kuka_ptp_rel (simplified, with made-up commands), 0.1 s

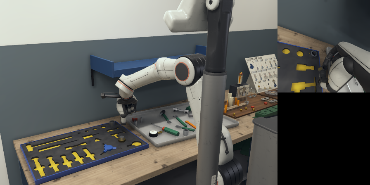R joints -13 17 97 -47 43 45, 717 93 870, 3 -3 -100, 94 -33 4, 7, tips 24 46 154, 26 85 157, 9 64 89, -15 61 80, -31 59 72. Torso joints 343. Base. Camera -508 544 1436, 87 -39 -29, -41 -91 -1

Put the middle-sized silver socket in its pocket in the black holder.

PTP_REL {A1 -1.64, A2 1.86, A3 -2.63, A4 0.24, A5 0.73, A6 -0.67}
GRIP(0.0)
